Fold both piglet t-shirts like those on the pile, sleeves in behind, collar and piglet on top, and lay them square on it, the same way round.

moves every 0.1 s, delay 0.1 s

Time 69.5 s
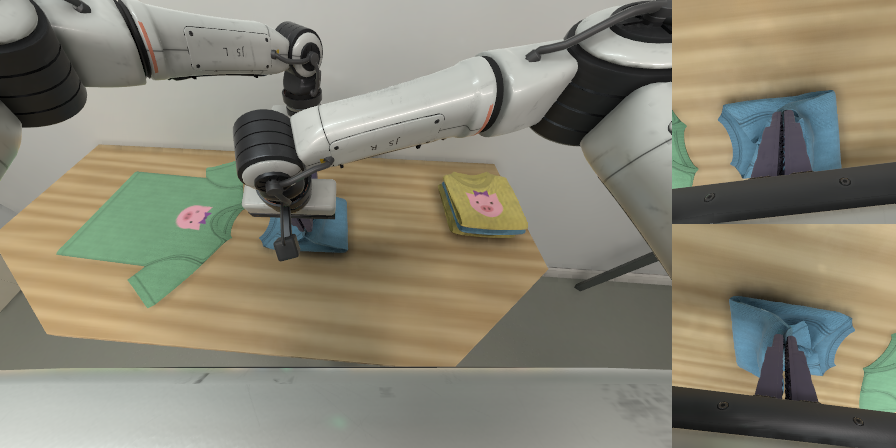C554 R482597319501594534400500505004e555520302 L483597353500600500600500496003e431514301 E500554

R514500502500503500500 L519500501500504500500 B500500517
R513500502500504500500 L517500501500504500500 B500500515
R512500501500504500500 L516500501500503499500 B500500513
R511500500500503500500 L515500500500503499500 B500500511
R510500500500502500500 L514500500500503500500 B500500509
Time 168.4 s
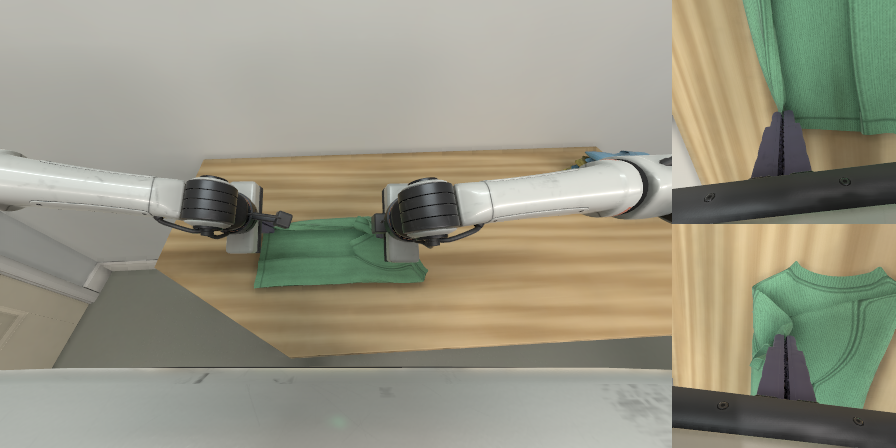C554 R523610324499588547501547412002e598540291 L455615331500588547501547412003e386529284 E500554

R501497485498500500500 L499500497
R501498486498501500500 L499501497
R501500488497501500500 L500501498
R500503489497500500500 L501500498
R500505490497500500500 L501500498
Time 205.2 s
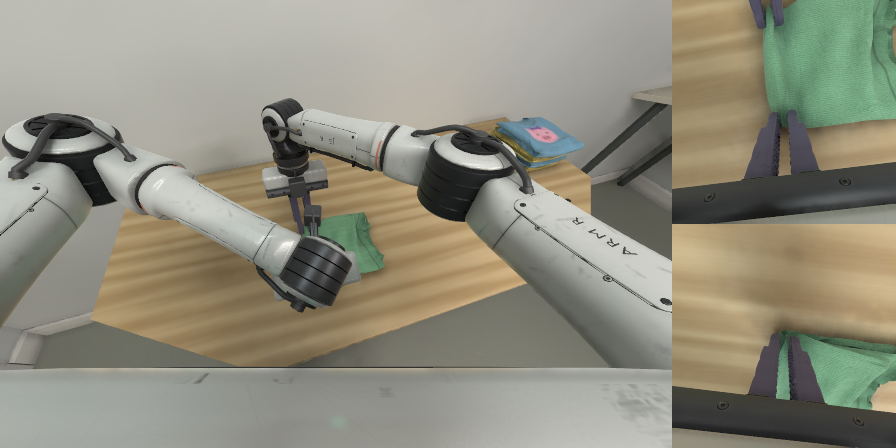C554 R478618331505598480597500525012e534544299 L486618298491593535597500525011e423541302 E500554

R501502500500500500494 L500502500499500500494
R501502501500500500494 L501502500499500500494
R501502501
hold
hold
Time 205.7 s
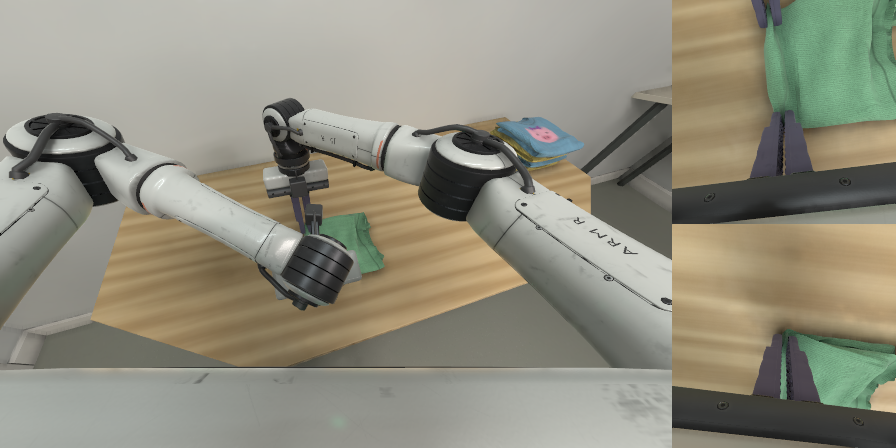C554 R478618331505598480597500525007e534544299 L486618298491593535597500525004e423541302 E500554

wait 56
R501498501 L500498500
R501495501 L500495500
R501492501 L501493500
R501489500 L502490501e502491501
R502487500 L503488501
R502485501499500500500 L503486501
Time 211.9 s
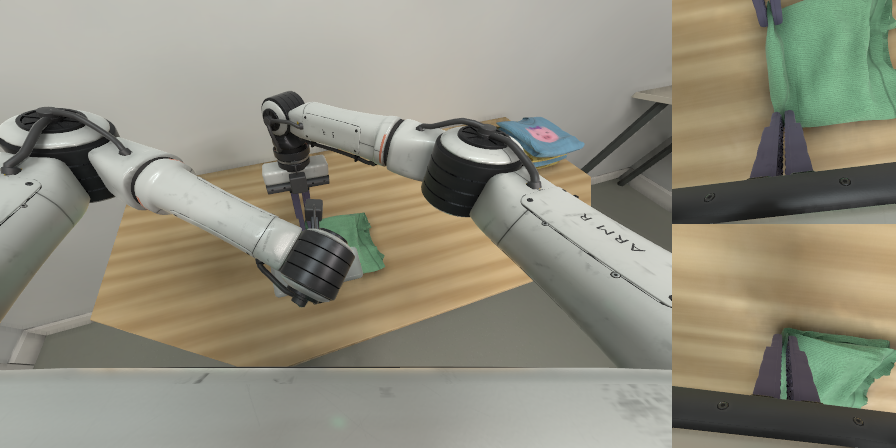C554 R478614331505598480597500525007e535542300 L486614298491593535597500525004e423538302 E500554

R503484501 L503484500499500500500
R504482501 L504482501
R506480501499500500500 L505481502
R506481501 L506481501499500500500
R503488501 L504488501
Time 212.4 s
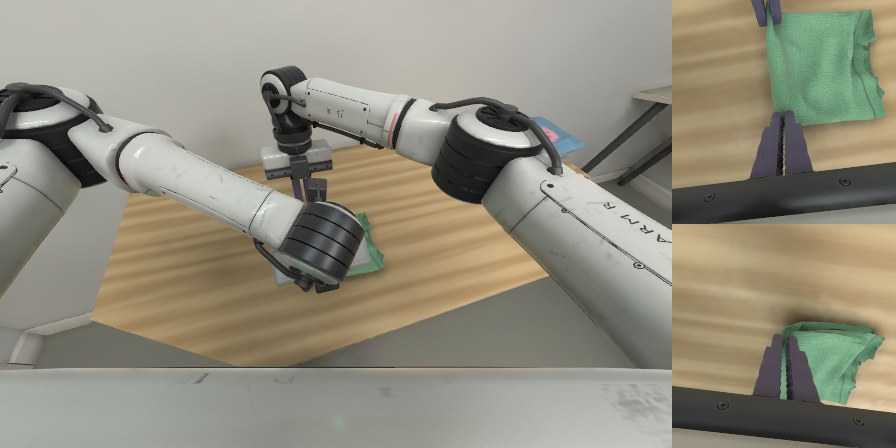C554 R480605331505598479597500525007e537537301 L488605299491594534597500525004e424533302 E500554

L501496500
hold
hold
R505489502 L505489502
R510478503500500501500 L510478503501500501500e511483501
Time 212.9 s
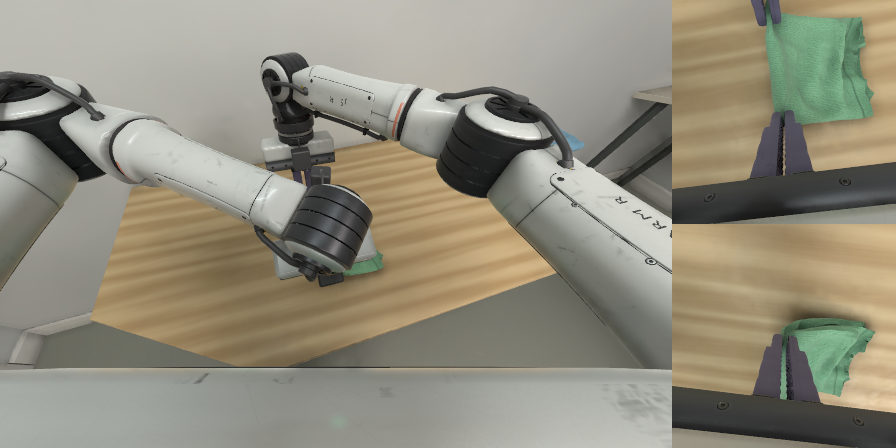C554 R481601331505597478597500525007e538536301 L490601299491594533597500525004e425531302 E500554

R513473503500501502500 L513474503501500502500e516472500
R514474503 L514474503500500502500e517469498
R513474504500500502500 L513473504500500502500
R513473503500500502500 L513473504e514476496
R515473504500501502500 L514473504500501502500e516470493
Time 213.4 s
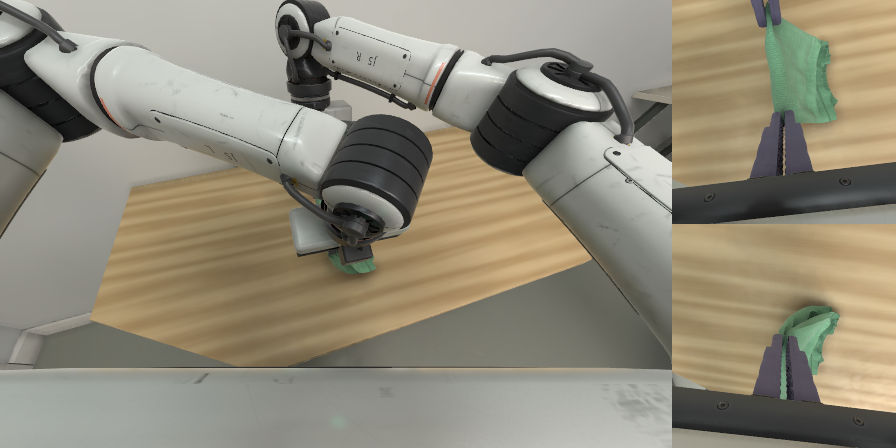C554 R488587334502598479597503525007e546529303 L497586301488593534597503524004e433519302 E500554

R515472504500502503500 L516472504500502504500e519473493
R516472504500502504500e520483500 L516472505500502504500e520471490
R516472505500502504500e519481498 L515473505500502504500e518472489
R516474505500502504500e516485498 L512474504500502503500e515478490
R515476506499503504500 L508475504500503503500e510481490
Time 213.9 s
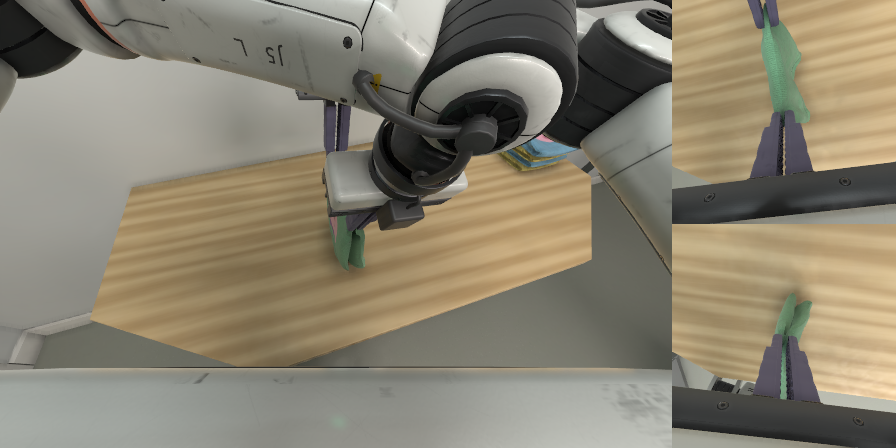C554 R497571336495598479597510521007e556521303 L505571303483593534597510521004e442503297 E500554

R515477507499508504500 L503476505500508504500e504479489
R515478508499512504500 L500478505500512505500e498483492
R514479509500514504500 L498479506500513504500e494489495
R513480510500514505500 L497480508500514504500e492487493
R513481510499514505500 L496482510500514505500e492484491
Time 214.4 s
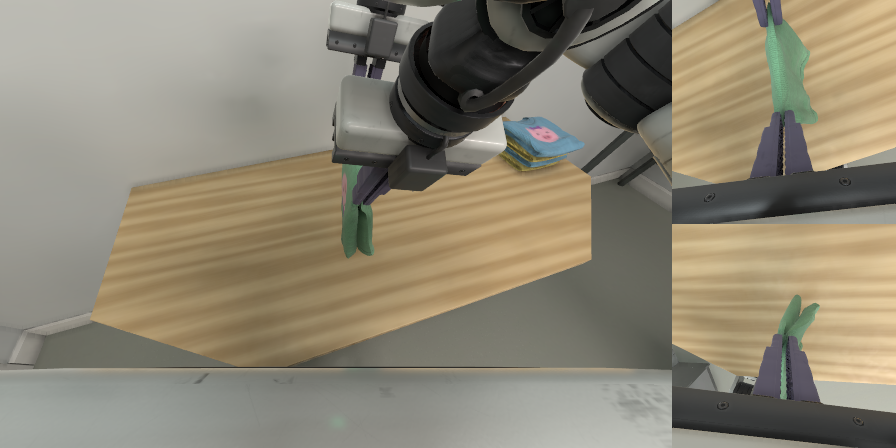C554 R505559340483597481598518502007e565516302 L506559306483591537598517503004e444494293 E500554

R514482509499514504500 L496483511500514505500e492488493
R513485508500514504500 L496485511500514505500
R511488506500514505500 L496487511500514505500
R511490504501514505500 L496489511501514504500
R511491504502514504500 L496490510502514504500
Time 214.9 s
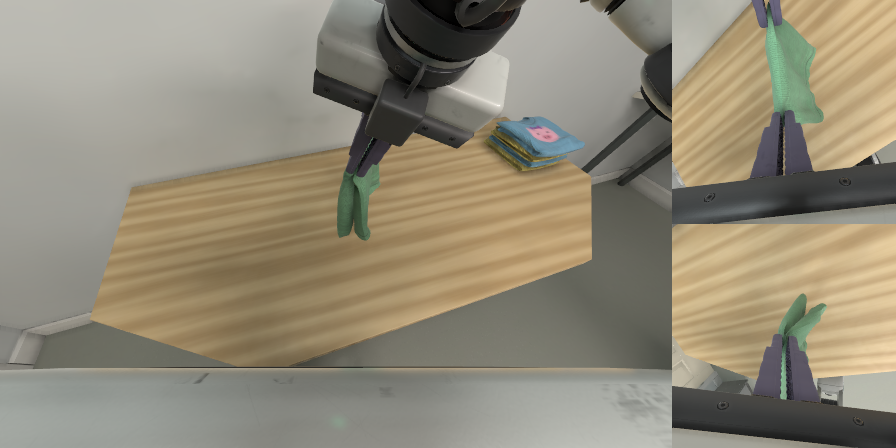C554 R512550345470594487594526476006e575514299 L504550312485590541594526477004e439489290 E500554

R510491503502515504500 L497491510502514504500
R510491502502515504500 L497491511502514504500
R510492502502514504500 L496492512503515504500
R510492503502514504500 L496493512503515504500
R509492503502514504500 L496493512503514504500
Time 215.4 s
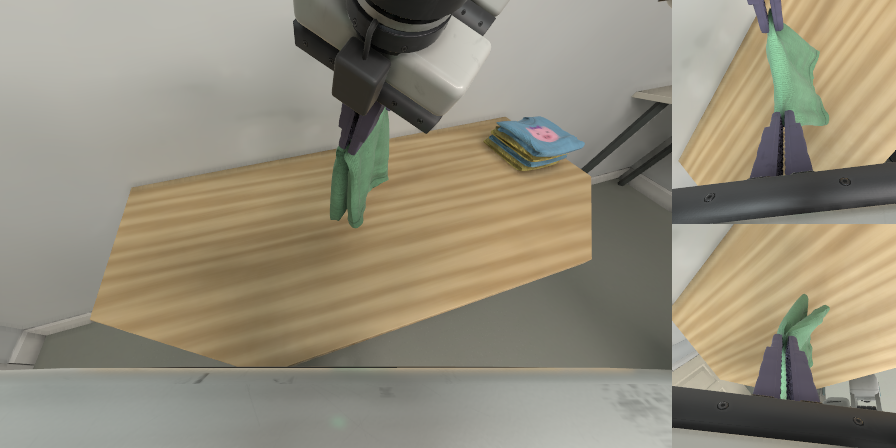C554 R518546346461592500581535453006e588514295 L502545318491587549581534453004e433489290 E500554

R509492502502514503500 L496493512502514504500
R509493502502514503500 L496493513502514503500
R508494502503514504500 L496494513503514503500
R508495502503515504500 L496494514503514504500
R508495502502515504500 L496495513503515504500
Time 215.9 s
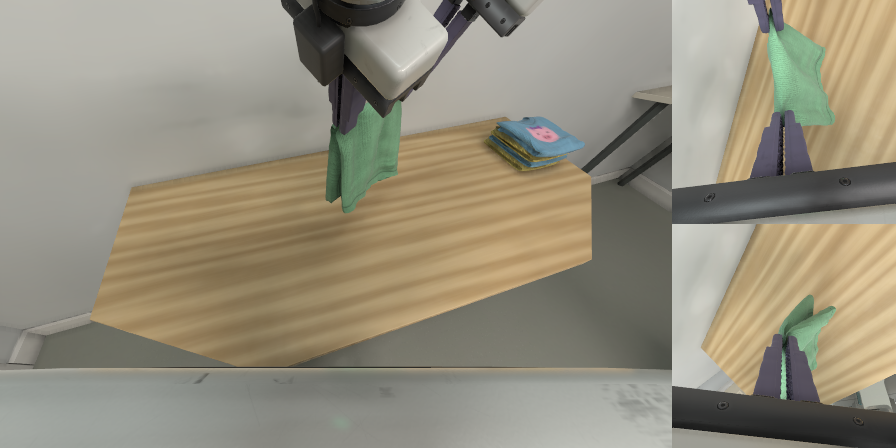C554 R522542347457589516563542435006e598515290 L499542325499584554563542435004e426490290 E500554

R507495502502514504500 L495496514503515504500
R506496501502514504500 L495496514502514504500
R506497501502514504500 L496496515502514504500
R506498501502514504500 L496497515503514503500
R505498501503514504500 L495499516503514503500
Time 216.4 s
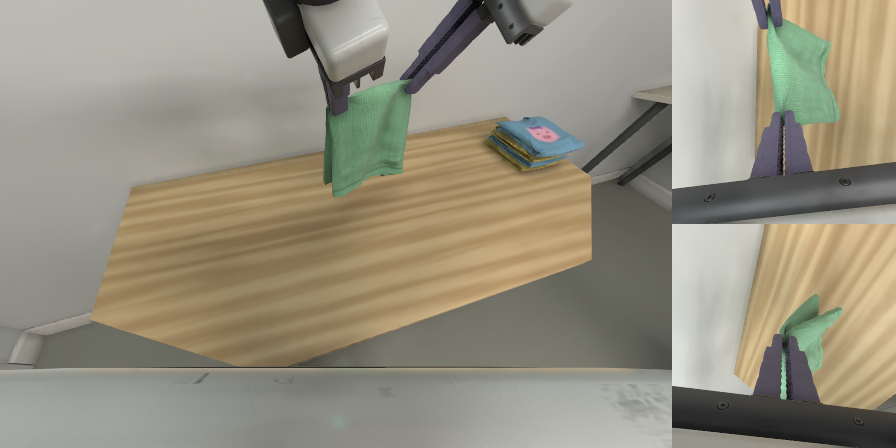C554 R526540348457585530543549424006e606515284 L497540333507582557542549424004e418493290 E500554

R503499501503513503500 L495499515502513503500
R502499501501508502500 L497499509502508502500
R501500500500503501500 L499500503501503501500
hold
hold
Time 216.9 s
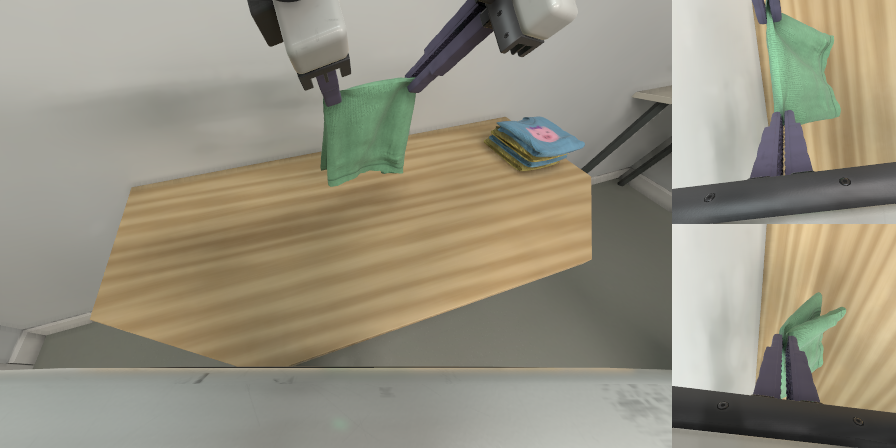C554 R527539348460582541526553419006e610516281 L495539338514581558526553419004e412497290 E500554

hold
hold
hold
hold
hold
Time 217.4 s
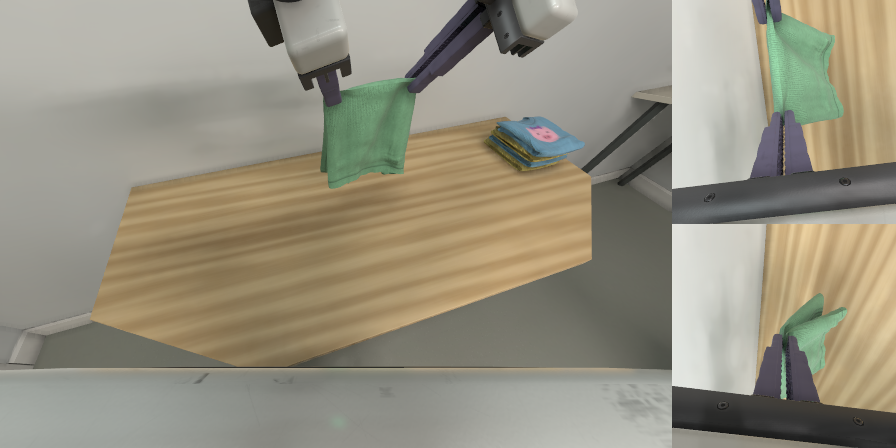C554 R527539348460582541526553419006e610516281 L495539338514581558526553419004e412497290 E500554

hold
hold
hold
B499500499
B493500490
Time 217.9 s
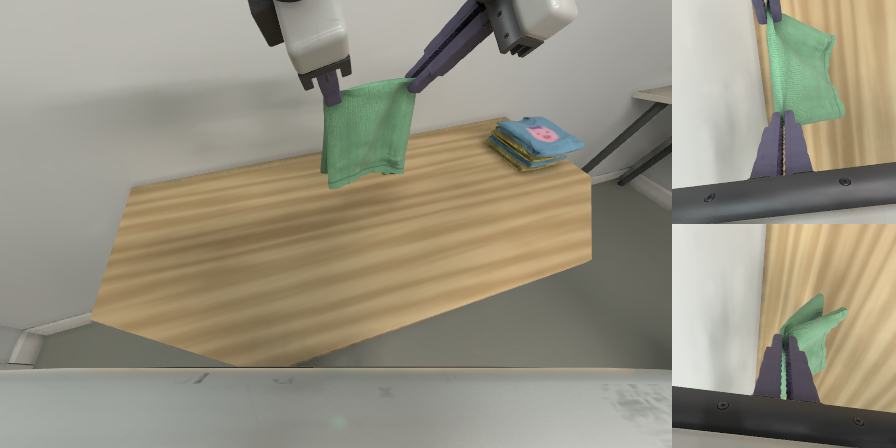C554 R527539348460582541526553419006e610516281 L495539338514581558526553419004e412497290 E500554

B481500474
R502498498 B468501457
L502498497 B458502445
R502498498 L502498498 B453503439
B454503439
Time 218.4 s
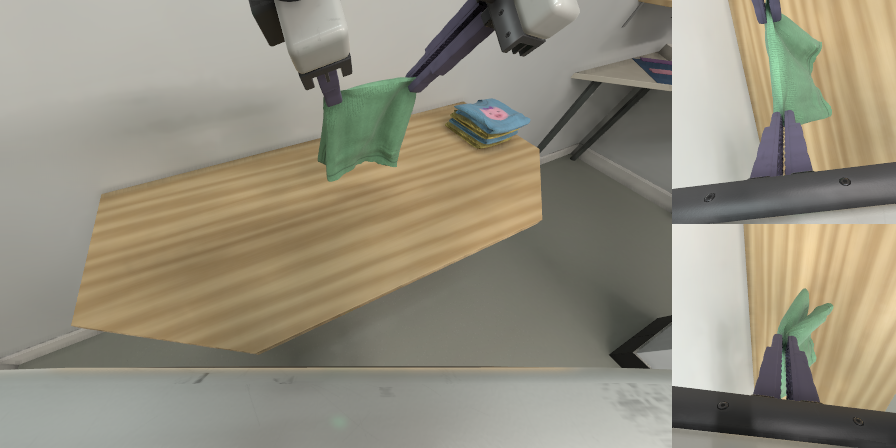C554 R528539348460582541526553419006e608516286 L496539338514581557526553419004e410497291 E500554

B459502446
B469501458
B481501474
R498502502 L498502502 B494501489
R497502503 L497502502 B501500493
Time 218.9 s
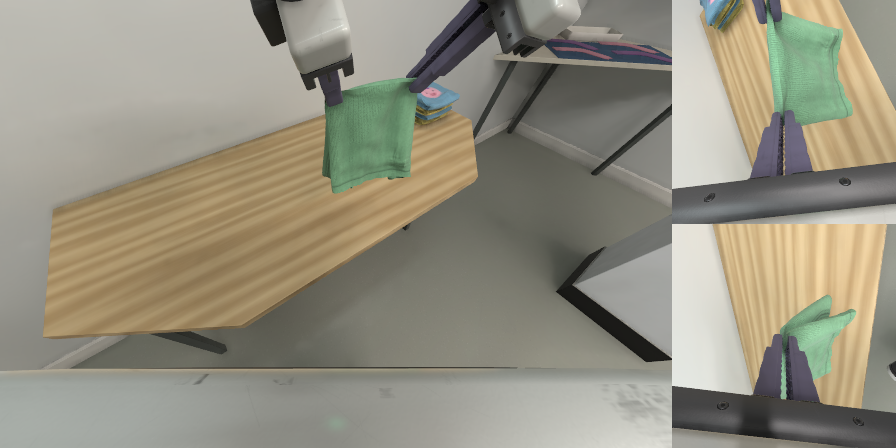C554 R528539348459582541526554420006e610516281 L496539338514580558526553420004e412496291 E500554

B503500486
B502500475
R502499499 L502499499 B502500464
R502499499 B503499455
L501500500 B504499448
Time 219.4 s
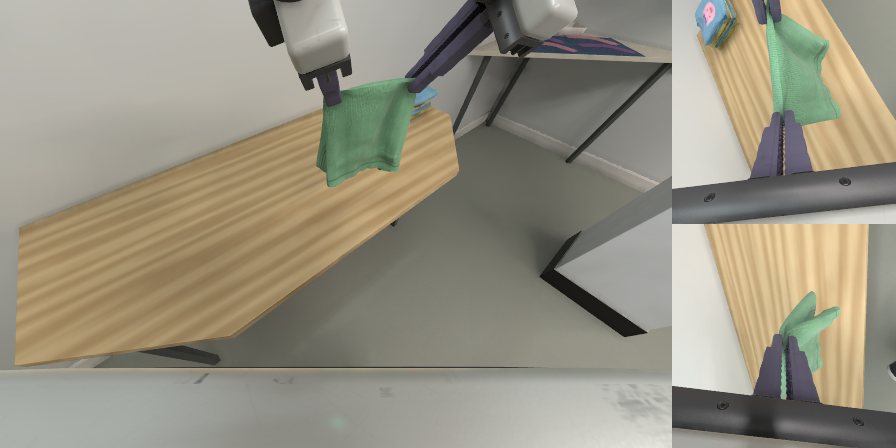C554 R528539349460582541526553419006e609516283 L496539338514580558526553419004e411497289 E500554

B504500441
B504500434
B505500429
R501500500 L501500500 B505499426
R501500500500501500500 B506499423
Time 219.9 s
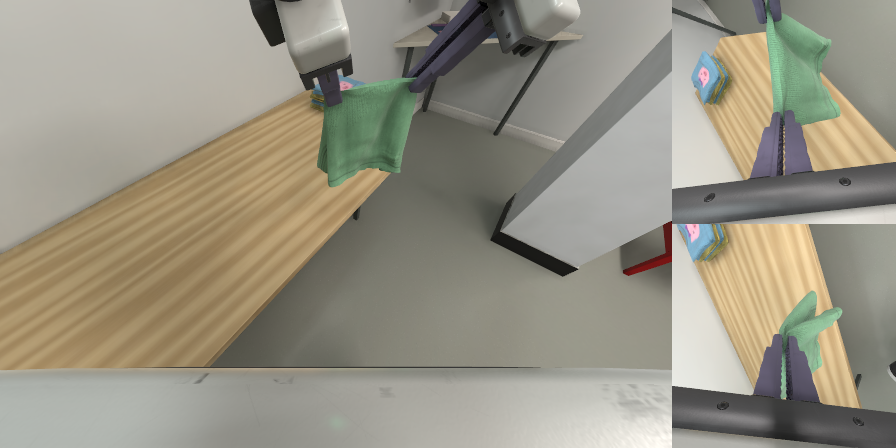C554 R528539348460582541526553419006e608516283 L496539338514581558526553419004e410497288 E500554

B506500421
R500500500 L500500500500501500500 B506500421
L500500500 B505500422
B505499425
B505499429
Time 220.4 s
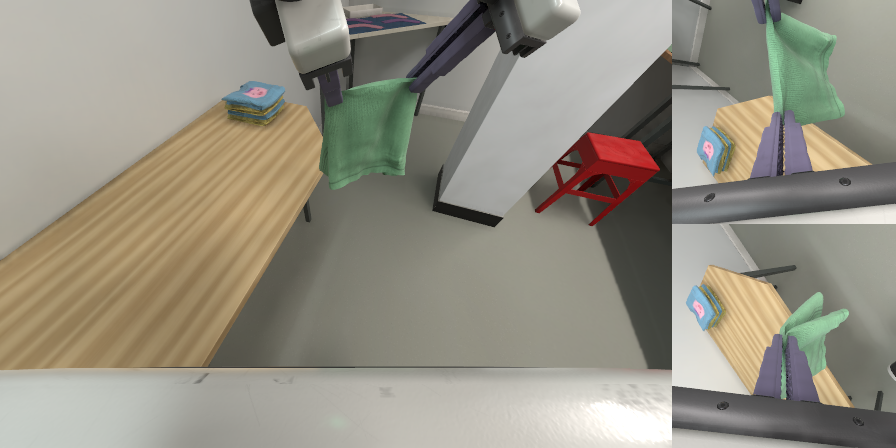C554 R528539348460582541525553419006e610516280 L496539338515581557525553419004e412497290 E500554

B505500433
B505500439
L499499500 B504500446
R499500500 B503500454
B502500462
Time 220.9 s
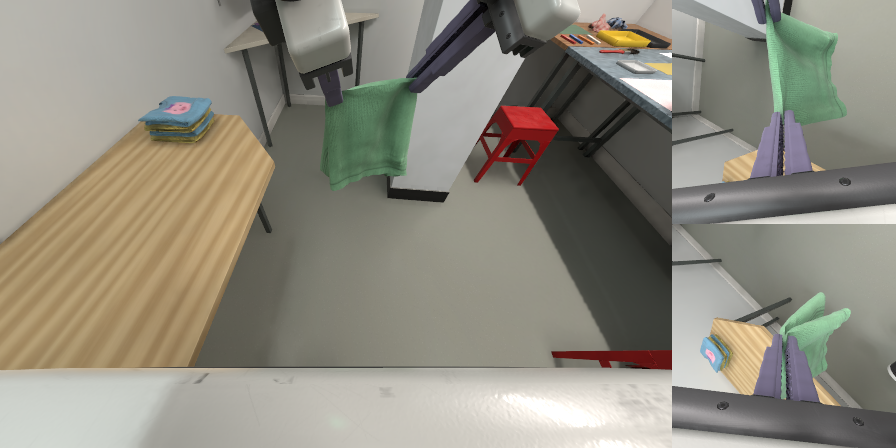C554 R528539348460582541525553419006e610516280 L496539338514581557525553419004e412497290 E500554

L499500499 B502500472
L499500500 B502500482
R499500500 B501500491
R498500501 L498500500500499500500 B503500498
B510500501
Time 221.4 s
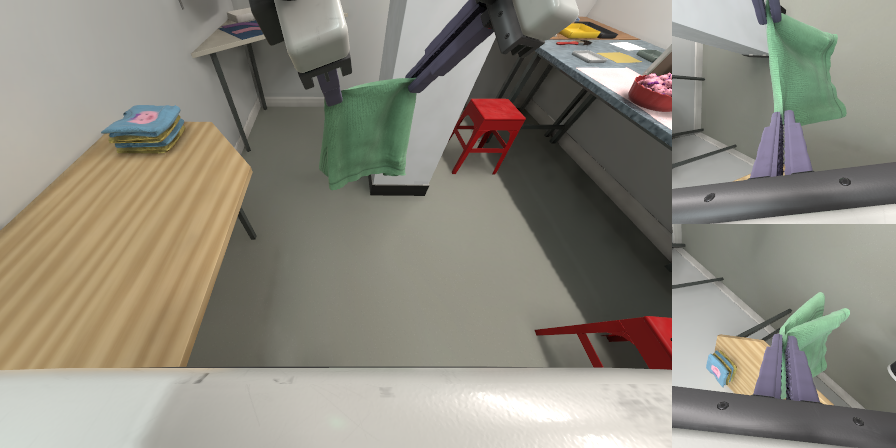C554 R528539348460582541525553419006e610516281 L496539338514581557525553419004e412497290 E500554

R500500501 B520500501
B530500500
B539500500
B546500500
B553500500
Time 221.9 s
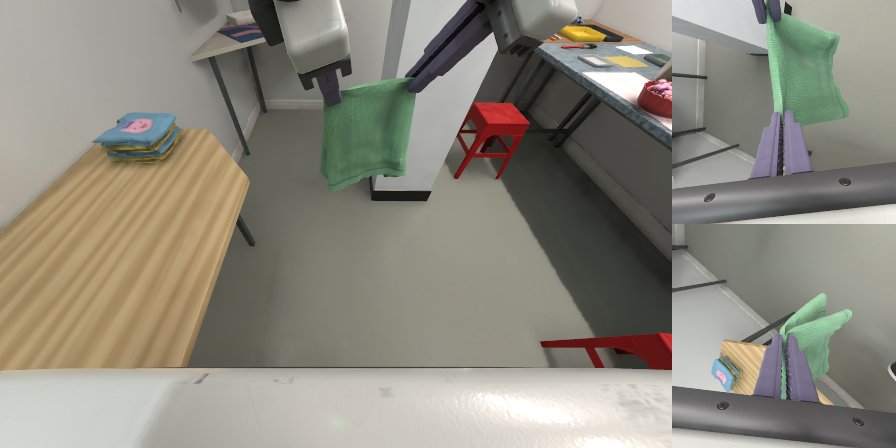C554 R527539349460582541525553419006e610516279 L495539338514580558526553419004e412497288 E500554

B558500500
B562500500
B566500500
B568500500
B568500500
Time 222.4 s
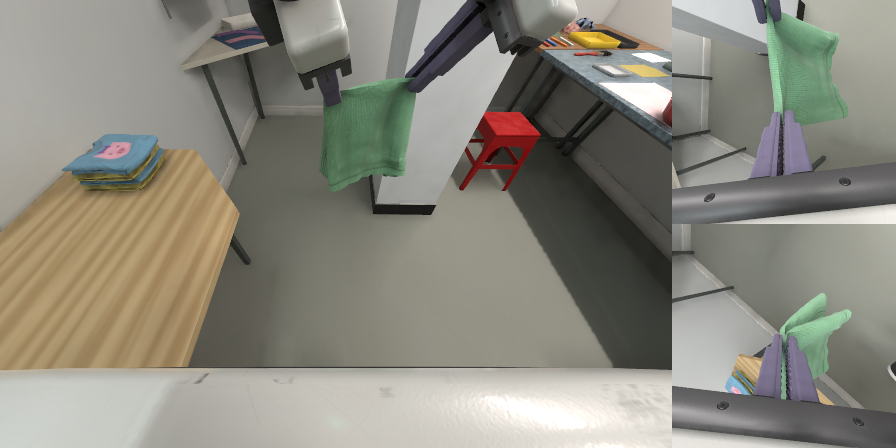C554 R527539349460582541525553419006e610516277 L495539338514581558526553419004e412497287 E500554

B566500501
B564500501
B561500500
B556500500
B550500500
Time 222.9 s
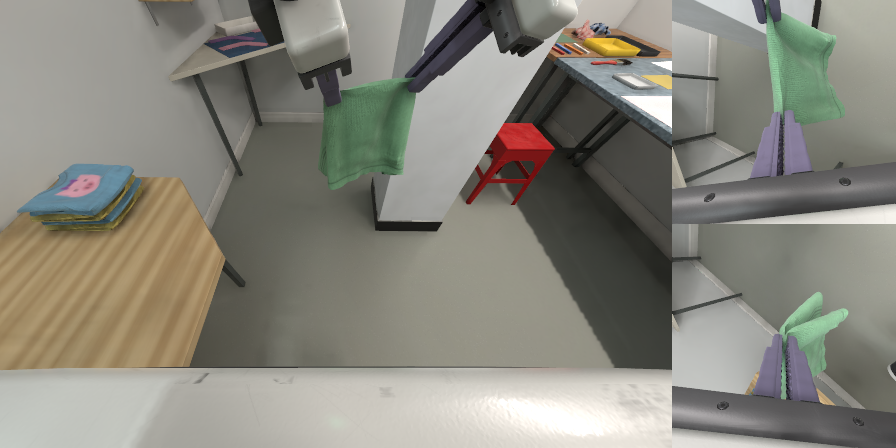C554 R527539349460582541525553419006e610516281 L495539338514581557526553419004e412497290 E500554

B543500500
B534500500
B526500500
B517500500
B508500500
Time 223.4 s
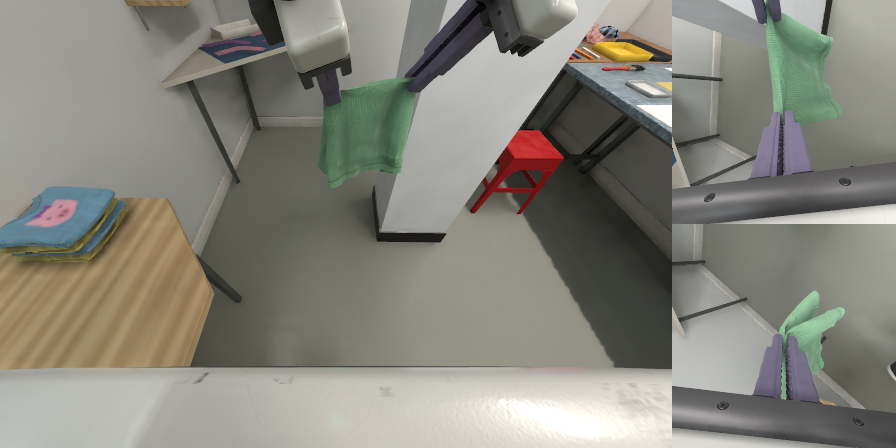C554 R527539349460582541525553419006e610516280 L495539338514581557526553419004e412497289 E500554

hold
hold
hold
hold
hold
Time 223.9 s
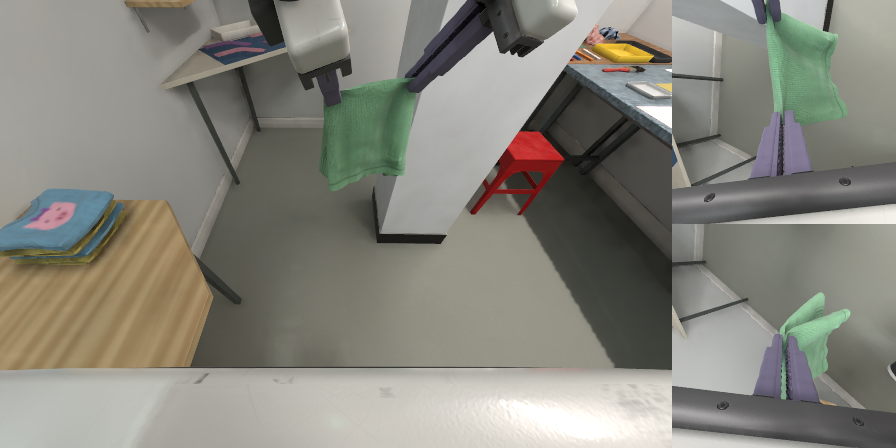C554 R527539349460582541525553419006e610516281 L495539338514581558526553419004e412497290 E500554

hold
hold
hold
hold
B500500501
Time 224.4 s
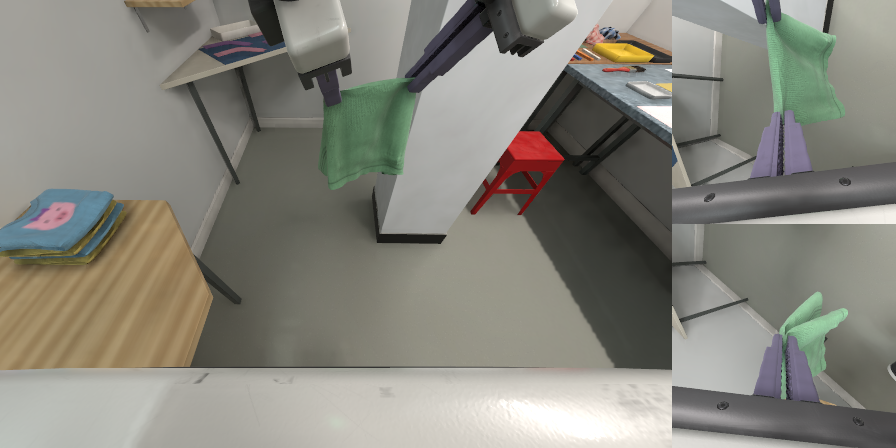C554 R527539349460582541525553419006e610516281 L495539338514581558526553419004e412497290 E500554

B501500506
B503500515
B505500523
B506500530
R499500500 L499500500 B507500538
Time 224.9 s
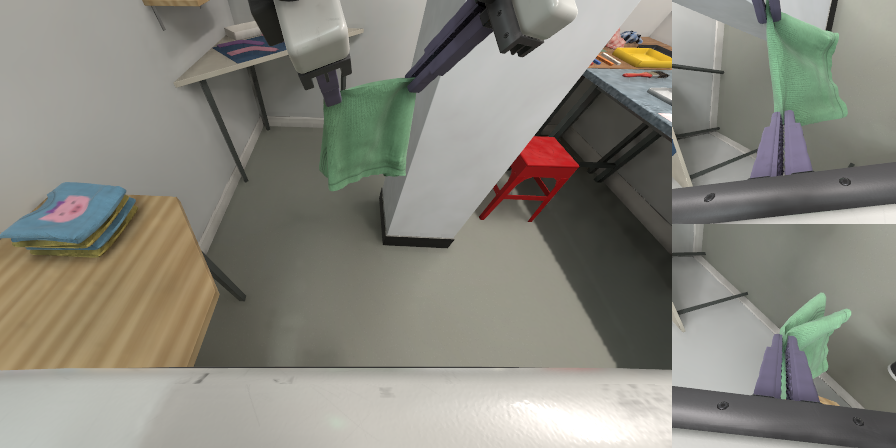C554 R527539349460582541525553419006e610516279 L495539338514581558526553419004e413497291 E500554

B509501545
B511501551
R499500501 B512501557
B513500563
R499500500 L499500500 B514500568
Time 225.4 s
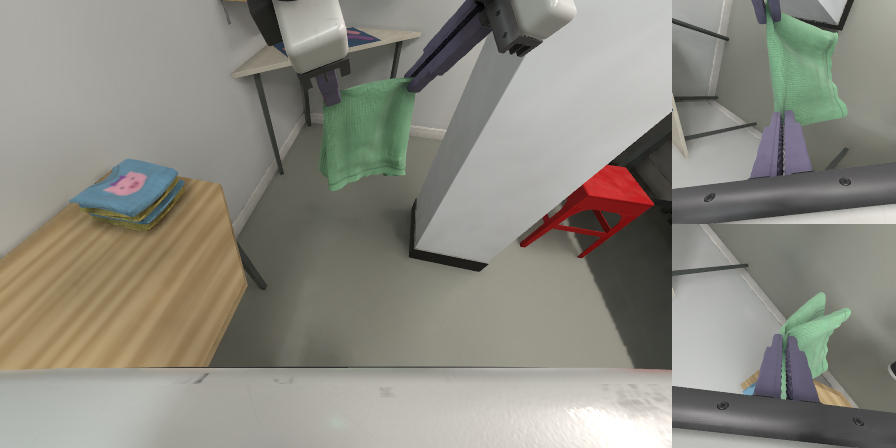C554 R527539349460582541525553419006e609516281 L495539338514581558526553419004e412497290 E500554

L499500500 B515501572
B515502575
B516501578
B516501580
L500500500500499500500 B517501581
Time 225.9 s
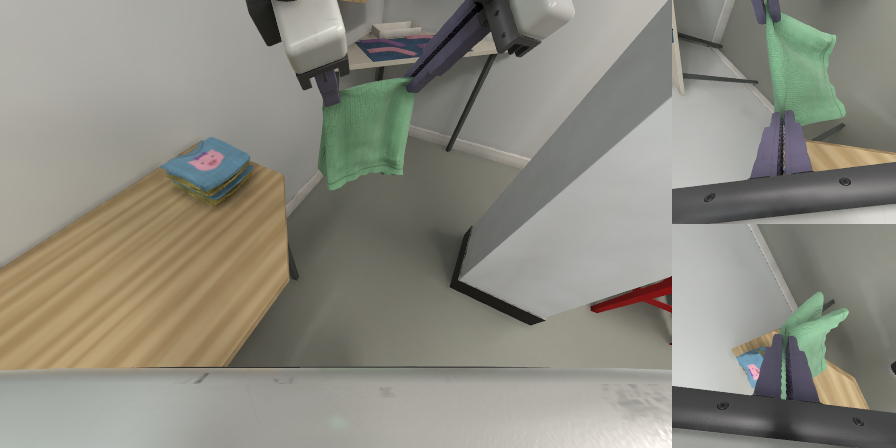C554 R527539349460582541525553419006e609516281 L495539338514581557526553419004e412497290 E500554

B517501581
B517501581
R500499500501499500490 B516502580
B516502578
R499500499500500500500 B515501575
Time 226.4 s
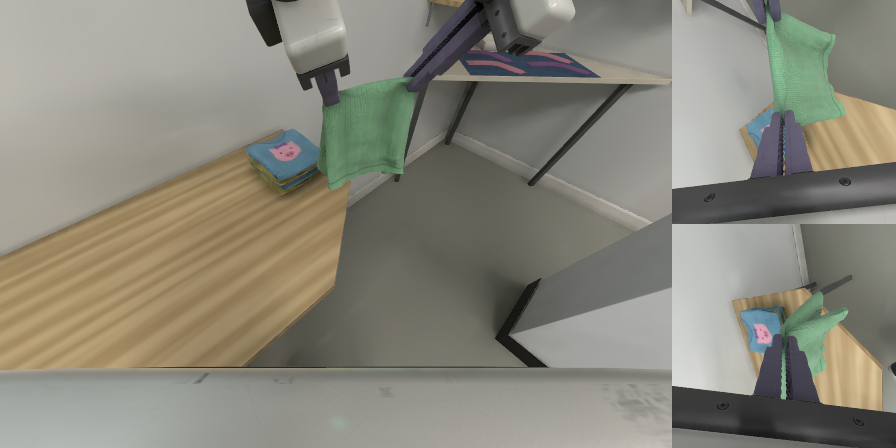C554 R527539349460582541526553419006e611516277 L495539338514581558527553419004e414497292 E500554

R500500499 B514501571
B514501567
B513500562
B512500556
R501500500 B510501550
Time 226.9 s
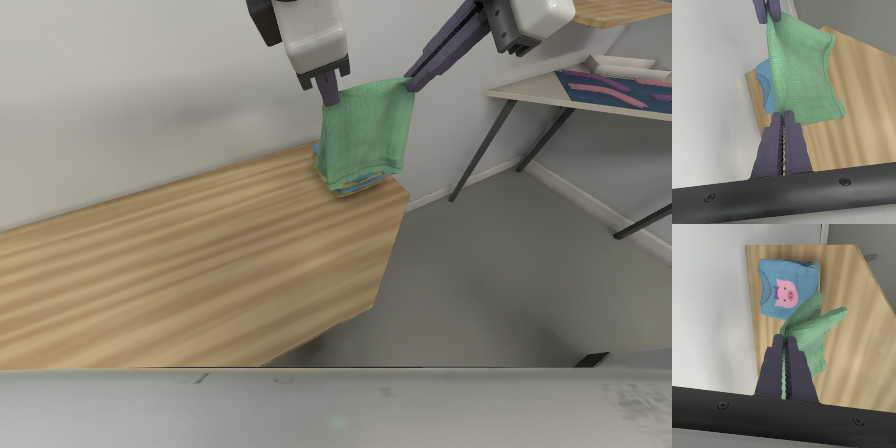C554 R527539348460582541525553419005e611516278 L495539338514581558527553419004e414497291 E500554

B509501544
L501500500 B507500537
R501500499 B506500529
B504500521
R501499500 B503500513
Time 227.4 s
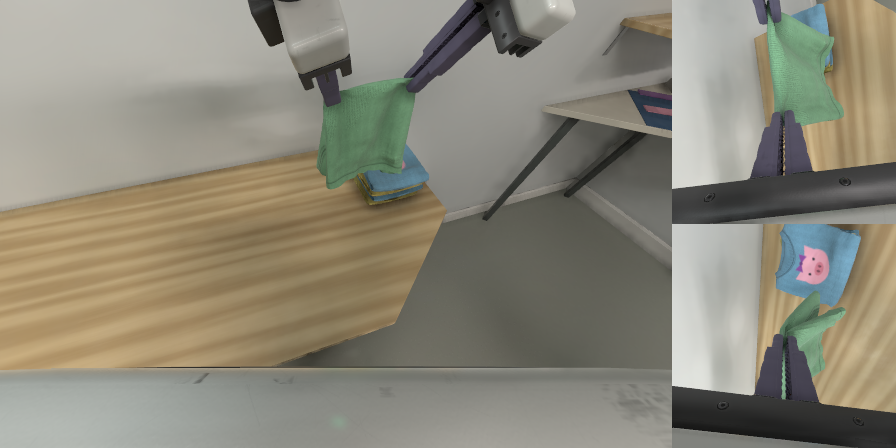C554 R527539348460582541525553419005e610516280 L495539338514581558527553419004e413497291 E500554

R501499500 L501499499 B501500506
hold
R501500499
L499500500500501500500
hold
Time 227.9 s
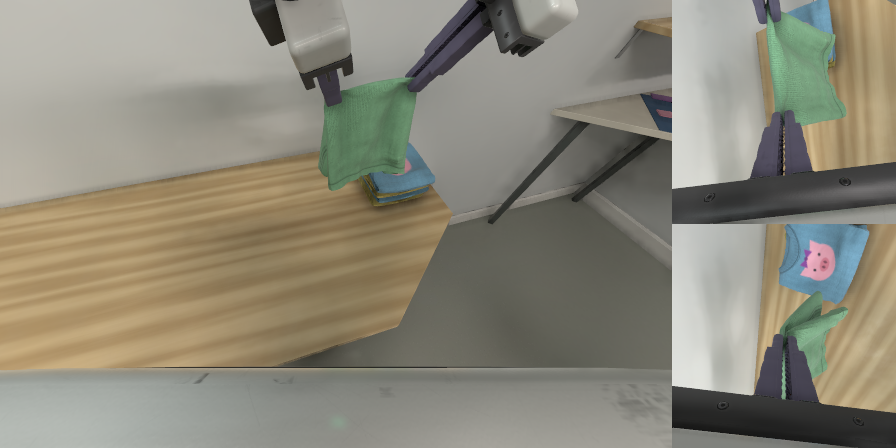C554 R527539349460582541525553419005e610516281 L495539338514581558527553419004e412496290 E500554

L500500500500500500500
hold
hold
hold
hold
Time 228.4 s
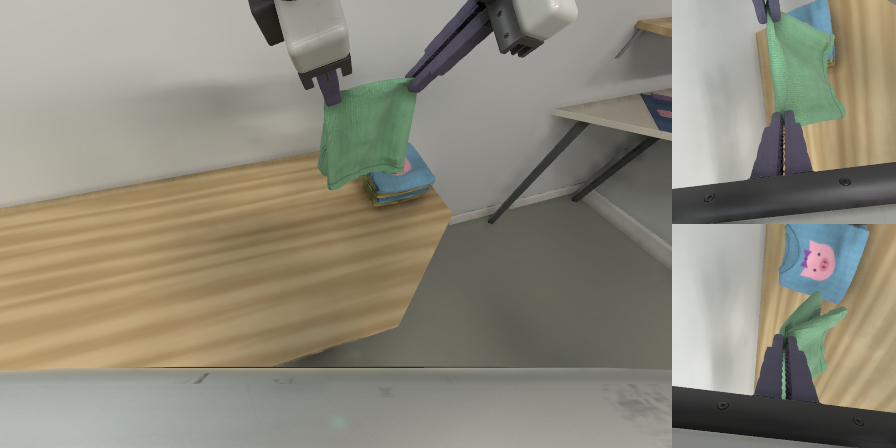C554 R527539348460582541525553419005e610516281 L495539338514581557526553419004e412497290 E500554

hold
hold
hold
hold
hold
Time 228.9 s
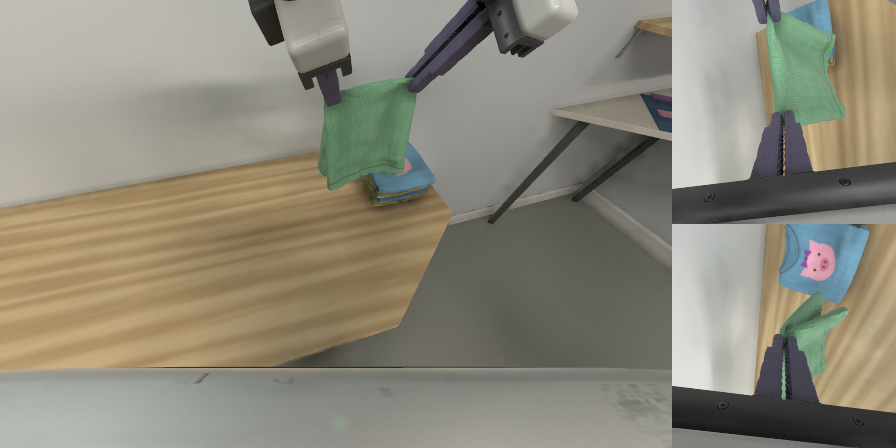C554 R527539348460582541525553419005e610516281 L495539338514581557526553419004e412497290 E500554

hold
hold
hold
hold
hold
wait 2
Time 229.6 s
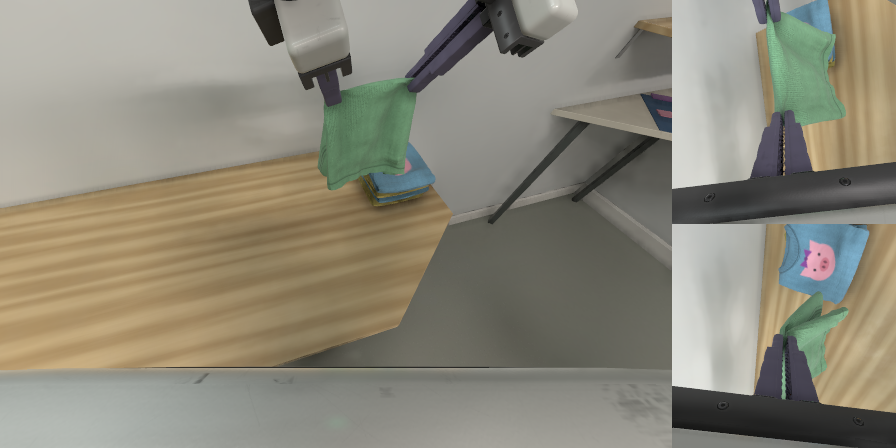C554 R527539348460582541525553419005e610516281 L495539338514581557526553419004e412497290 E500554

R509500518501500500500 L508500518501500500500
R517500535503500501500 L517500536503500501500
R520502541503500501500 L520502542503500501500
R519502539504500501500 L518502539503500501500
R516501536504500501500 L516501537504501501500
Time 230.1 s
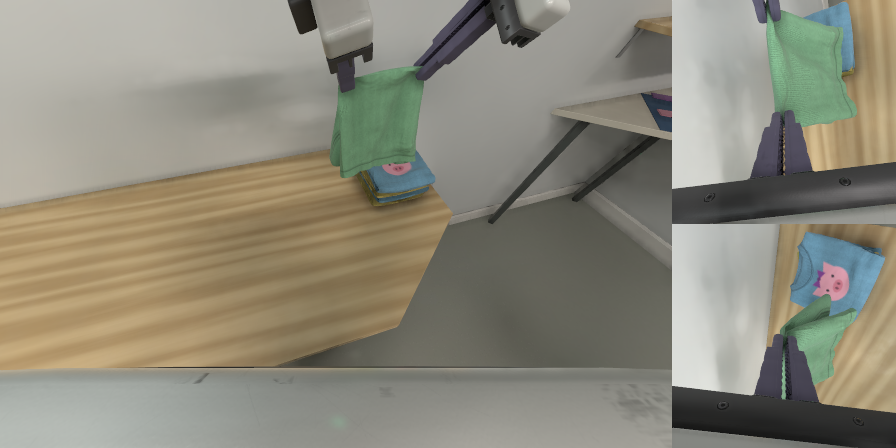C554 R533539360459580543525555420005e608518282 L501539350513579559525555421004e420498293 E500554

R515502536504501500500 L515501536504501501500
R514502535504501500500 L514502536504500500500
R512502533504500501500 L512502534504500500500
R510502530504500501500 L510502532504501501500
R509502529504501500500 L509503531504501501500
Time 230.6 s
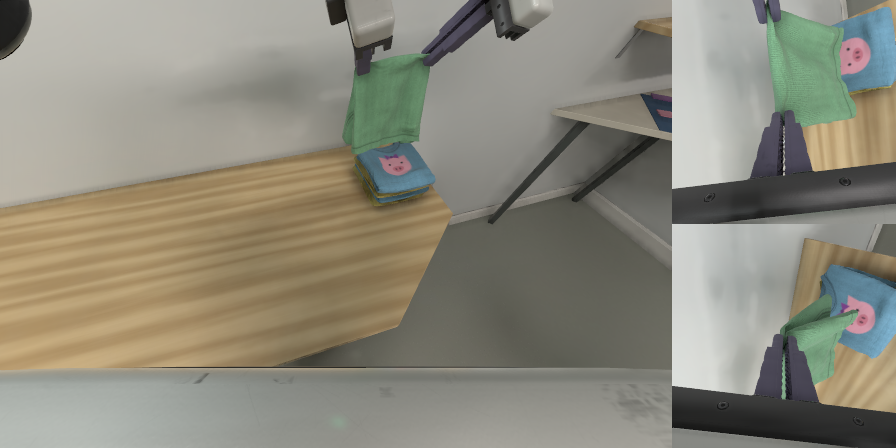C554 R541540380458577548523561424005e603520287 L509540370512576564524560424004e433502297 E500554

R507502528504501500500 L507503529504500500500
R505503527503500501500 L505503526504500500500
R503504525504500501500 L503503525504501501500
R501504523 L501504524504501501500
R500505524502501500500 L499505523
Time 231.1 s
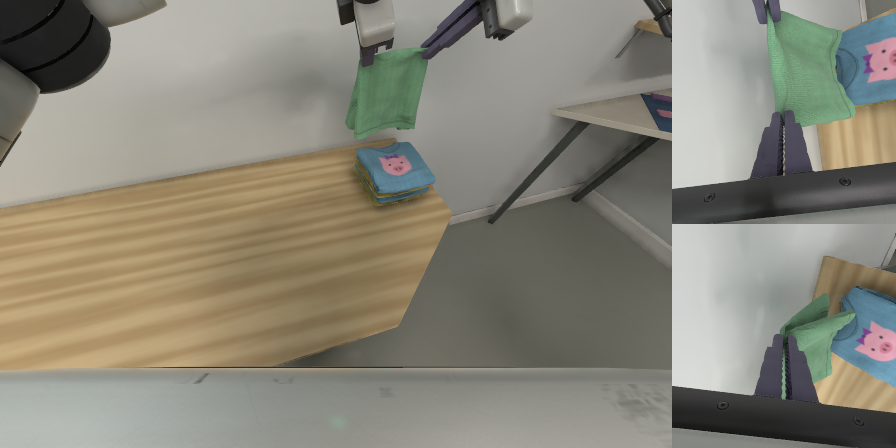C554 R545543396457573553522566428005e595521293 L512542387511572569521566428004e443506299 E500554

R497506524 L498506523
R497508523501500500500 L497509523
R498510521 L498511520
R498512516 L498511515
R499512510 L499512511
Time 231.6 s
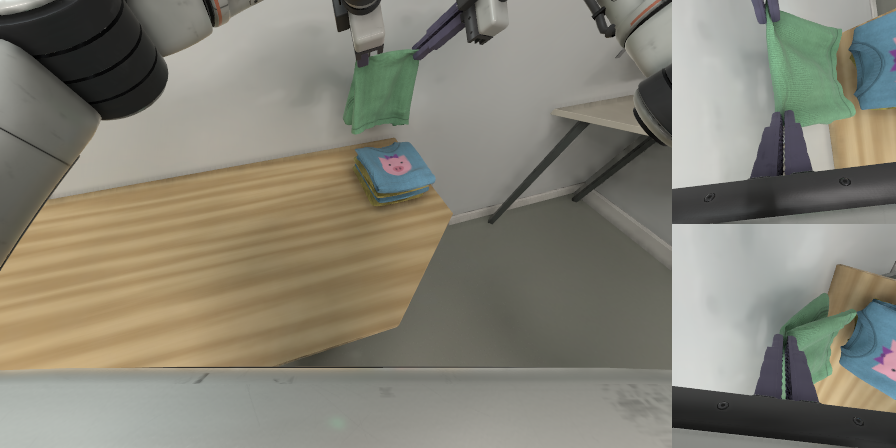C554 R544547407456572554522566429005e579519299 L511547398512571569521567428004e450511299 E500554

R500513505 L500513505
R500515502 L500515501
R501517500 L499516500
R501517499 L500516500
R500510499 L501511499
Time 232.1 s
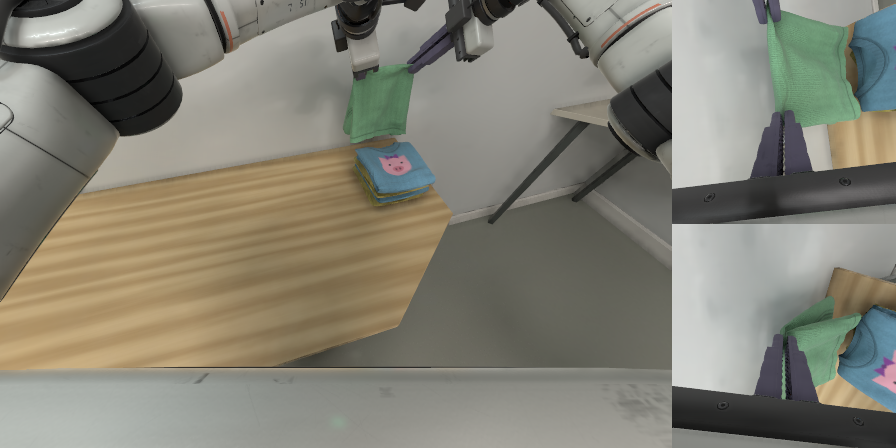C554 R543555410457572554522567429005e577523301 L511554401512571570521567429004e451516300 E500554

hold
hold
hold
R500500500
hold
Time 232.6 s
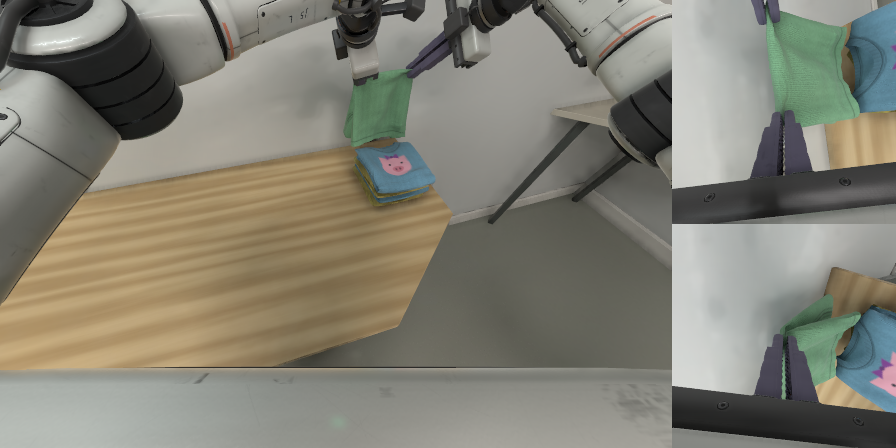C554 R543557410457572554521567429005e579525300 L511557400512571570521567429004e450517301 E500554

hold
hold
hold
hold
hold
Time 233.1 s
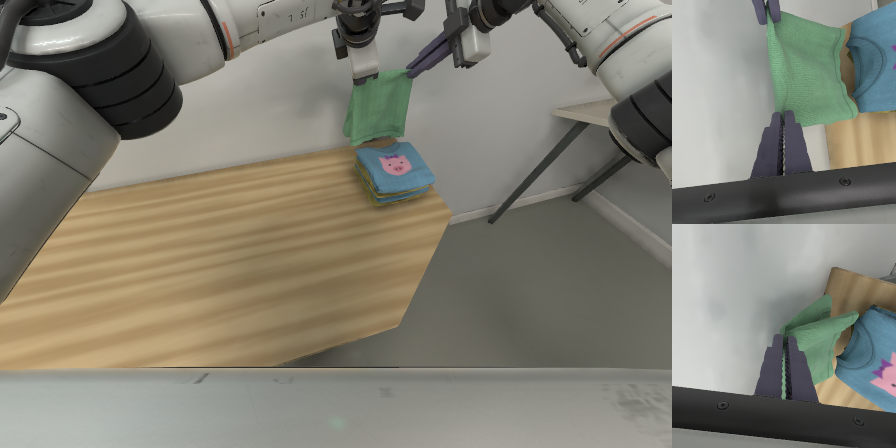C554 R543557410457572554522567429005e579525300 L511557400512571570521567429004e450517301 E500554

hold
hold
hold
hold
hold
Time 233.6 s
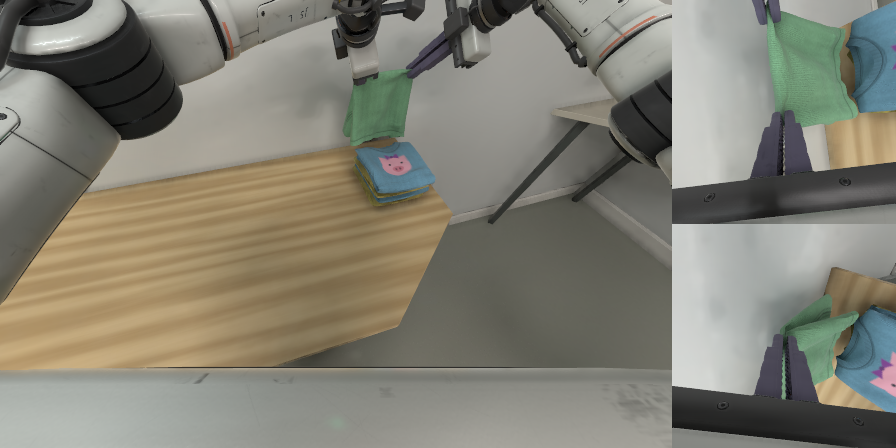C554 R543557410457572554521567429005e579525300 L511557400512571570521567429004e450517301 E500554

hold
hold
hold
hold
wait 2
R504504497501501500500 L503504498
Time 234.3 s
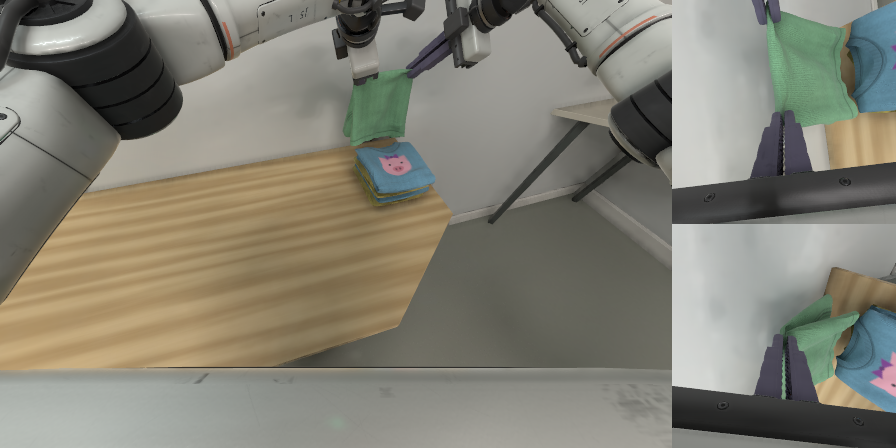C554 R543557410457572554521567429005e579525300 L511557400512571570521567429004e450517301 E500554

R507507493 L506507494500501500500
R508508489 L507507490
R505505487500500500500 L505505488
R504503484 L504504485
R505504481 L505503482
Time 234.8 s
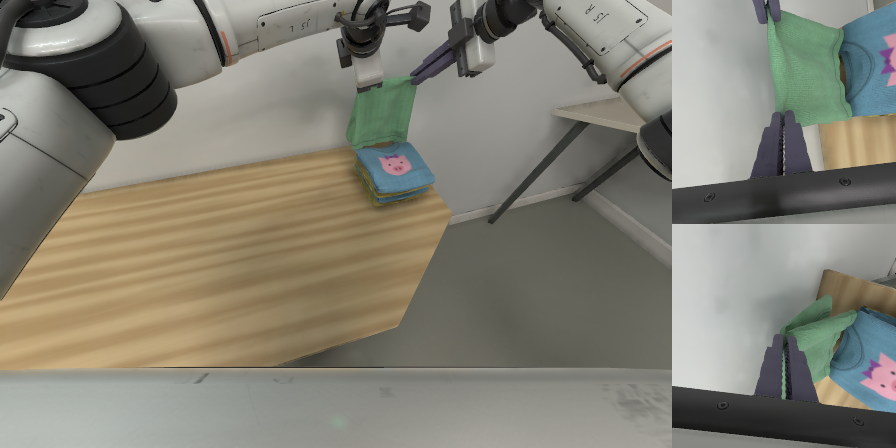C554 R546560406458572556520567429005e589529297 L514560396512571570521567429004e448517301 E500554

R506504481 L506503481
R506504481 L506504480
R506506480 L505506480
R506508480 L506508480
R506510480 L506511479
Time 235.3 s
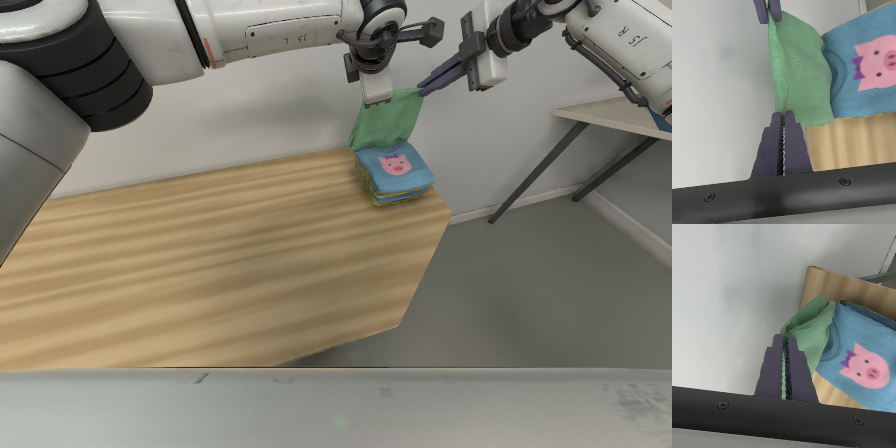C554 R549562395458572556520567429005e603532289 L517562386512570570521567429004e443515301 E500554

R506512479e520503483 L506512479
R506513479 L506513480
R506513479 L506514480
R506515480 L506516480
R505516481 L505516480
